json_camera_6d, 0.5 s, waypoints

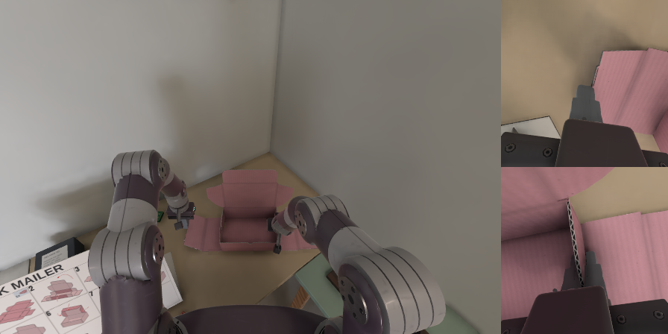R 112 255 894, 0 31 95, 100 0 0, 6. L -269 238 858, -4 73 68, 100 2 4, 0. Base. Camera 822, 0 -72 -69
{"right": {"position": [0.112, 0.255, 0.894], "rotation": [-0.002, -0.950, 0.312, 1.000, -0.001, 0.003], "gripper": 0.006}, "left": {"position": [-0.269, 0.238, 0.858], "rotation": [-0.020, -0.684, 0.729, 0.999, 0.017, 0.044], "gripper": 0.000}, "base": [0.000, 0.000, 0.000]}

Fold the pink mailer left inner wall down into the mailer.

{"right": {"position": [0.110, 0.262, 0.899], "rotation": [-0.006, -0.949, 0.314, 1.000, -0.004, 0.007], "gripper": 0.000}, "left": {"position": [-0.219, 0.221, 0.844], "rotation": [-0.021, -0.684, 0.729, 0.999, 0.008, 0.036], "gripper": 0.000}, "base": [0.000, 0.000, 0.000]}
